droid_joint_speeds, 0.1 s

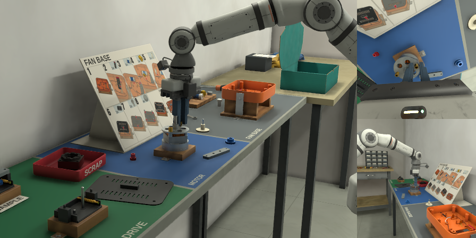R joints -39 43 67 0 70 -136, 571 417 90, 0 0 -100, -8 -100 0, 16. Torso joints 362. Camera -414 1533 498, 64 -72 -26, -74 -67 2

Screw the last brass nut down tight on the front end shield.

[0.00, 0.00, 0.00, 0.00, 0.00, 0.00, 1.00, 0.000]
